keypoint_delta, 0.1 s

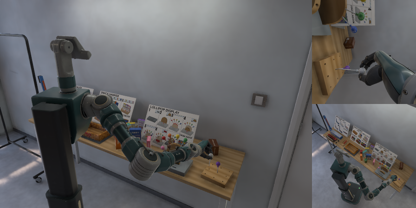R 312 704 1012, 76 64 11, 10 -28 96, 17, tips 15 30 124, 24 61 125, 5 62 125, -10 41 57, -21 41 52. Base. Camera 884, 0 36 93, 100 -1 0

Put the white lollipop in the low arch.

R467484515493502537486509509t502514496i498492498m500493497r499501499l500501499 B500500500
